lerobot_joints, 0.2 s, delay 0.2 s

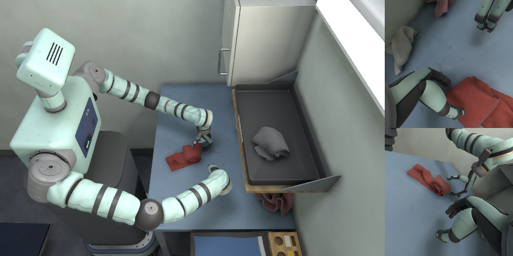R joints 72 31 -76 55 140 -63 -58, 547 -44 62, 0 8 -100, -7 99 8, 40, tips 12 13 104, 17 66 105, 4 66 105. L joints 46 20 -29 77 79 -126 85, 497 128 48, -55 -4 -83, -83 -8 55, 60, tips 13 -3 104, 17 -76 106, 3 -76 105. Torso joints 286. Base. Camera 488 -590 1072, -2 63 -77, 100 0 -2
{"right_j1.pos": 71.8, "right_j2.pos": 30.7, "right_j3.pos": -76.1, "right_j4.pos": 55.3, "right_j5.pos": 140.0, "right_j6.pos": -63.3, "right_j7.pos": -57.9, "right_grip.pos": 49, "right_thumb_x.pos": 12.4, "right_thumb_y.pos": 13.4, "right_thumb_z.pos": 104.1, "right_index_x.pos": 17.4, "right_index_y.pos": 66.0, "right_index_z.pos": 104.8, "right_middle_x.pos": 3.6, "right_middle_y.pos": 65.7, "right_middle_z.pos": 105.4, "left_j1.pos": 46.3, "left_j2.pos": 19.7, "left_j3.pos": -29.0, "left_j4.pos": 77.4, "left_j5.pos": 79.0, "left_j6.pos": -125.7, "left_j7.pos": 85.0, "left_grip.pos": 74, "left_thumb_x.pos": 12.7, "left_thumb_y.pos": -3.4, "left_thumb_z.pos": 104.2, "left_index_x.pos": 17.4, "left_index_y.pos": -75.8, "left_index_z.pos": 105.7, "left_middle_x.pos": 3.3, "left_middle_y.pos": -75.8, "left_middle_z.pos": 104.9, "t1.pos": 285.8, "forward.pos": 0.0, "left.pos": 0.0, "turn_left.pos": 0.0}

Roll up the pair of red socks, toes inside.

{"right_j1.pos": 71.7, "right_j2.pos": 30.8, "right_j3.pos": -76.1, "right_j4.pos": 55.3, "right_j5.pos": 140.0, "right_j6.pos": -63.3, "right_j7.pos": -57.9, "right_grip.pos": 50, "right_thumb_x.pos": 12.3, "right_thumb_y.pos": 13.5, "right_thumb_z.pos": 104.1, "right_index_x.pos": 17.4, "right_index_y.pos": 66.0, "right_index_z.pos": 104.8, "right_middle_x.pos": 3.6, "right_middle_y.pos": 65.7, "right_middle_z.pos": 105.4, "left_j1.pos": 43.9, "left_j2.pos": 19.9, "left_j3.pos": -29.9, "left_j4.pos": 79.9, "left_j5.pos": 75.3, "left_j6.pos": -122.3, "left_j7.pos": 83.6, "left_grip.pos": 75, "left_thumb_x.pos": 12.8, "left_thumb_y.pos": -3.4, "left_thumb_z.pos": 104.2, "left_index_x.pos": 17.4, "left_index_y.pos": -75.7, "left_index_z.pos": 105.7, "left_middle_x.pos": 3.2, "left_middle_y.pos": -76.6, "left_middle_z.pos": 104.6, "t1.pos": 285.8, "forward.pos": 0.0, "left.pos": 0.0, "turn_left.pos": 0.0}
